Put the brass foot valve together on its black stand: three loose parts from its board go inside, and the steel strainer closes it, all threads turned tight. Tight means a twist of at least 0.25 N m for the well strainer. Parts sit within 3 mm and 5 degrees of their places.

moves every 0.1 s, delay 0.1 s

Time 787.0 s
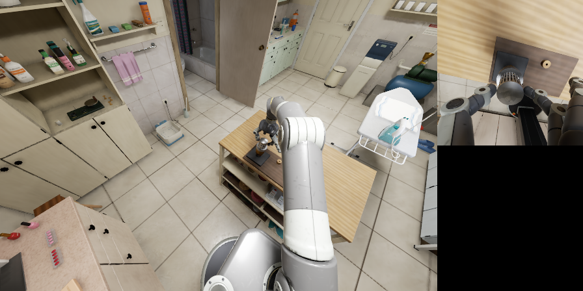C552 R577682403502600500592498462055t500460676i530620660m500538678r470620660e560572315

R500500499500449500500i500503498
R501500499500450500500
R500500500500449500500r500501499
R500500500500449500500
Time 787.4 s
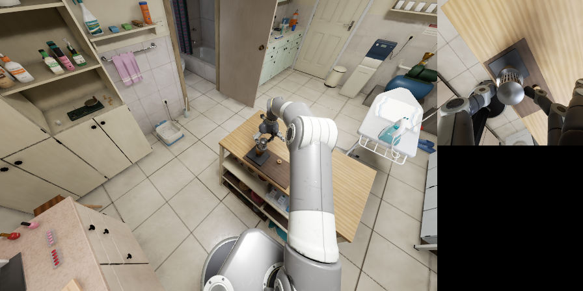C552 R577682403502600501587498549055t500460676i530625657m500538678r470624657e565571314

R500500500499450500500e518502497
R500500500499450500500
R501500500500449501500
R500499500500449501500
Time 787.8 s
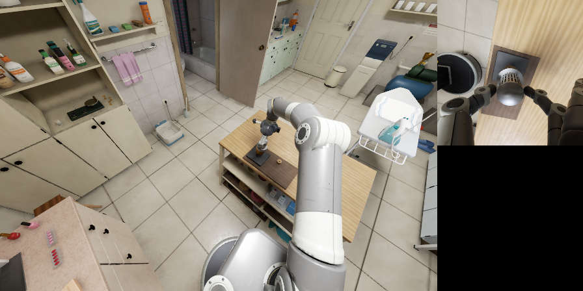C552 R577682403501600502536498593055t500460676i530624657m500538678r470625657e572572312

R500499500500450500500
R501500500500451500500
R500501500500451500500
R500501500500451500500
